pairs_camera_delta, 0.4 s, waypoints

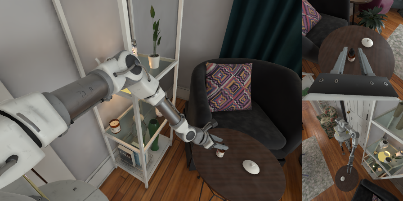R 336 204 678, 83 33 45, 19 59 -78, 34. Camera 1304, -4 -79 -61

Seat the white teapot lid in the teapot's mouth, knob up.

position x=+9 y=-4 z=-28 rotation rx=-0.1 ry=+0.2 rz=-0.3
